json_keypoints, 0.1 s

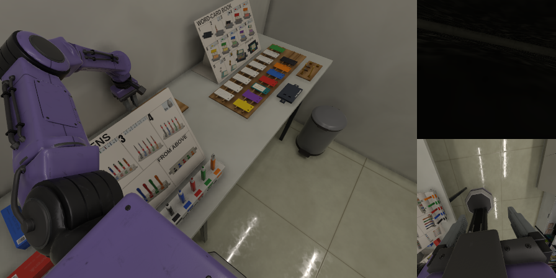R 380 -188 416, 0 0 -100, 0 -100 0, 94. L 418 677 56, 0 8 -100, 100 -5 -1, 26. Base. Head 36 54. Camera 109 43 671, 48 35 -81, 59 -81 0
{"right": {"points": [380.1, -187.8, 536.2, 380.1, -130.6, 416.3, 380.3, -244.6, 416.1]}, "left": {"points": [418.5, 667.4, 176.0, 441.3, 675.5, 56.2, 395.3, 677.7, 56.5]}, "base": [0.0, 0.0, 0.000], "head": [0.629, 0.943]}

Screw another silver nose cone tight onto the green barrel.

{"right": {"points": [380.1, -187.8, 536.2, 380.1, -130.6, 416.2, 380.3, -244.6, 416.1]}, "left": {"points": [418.5, 667.6, 168.8, 441.3, 675.6, 49.0, 395.4, 677.9, 49.3]}, "head": [0.626, 0.941]}
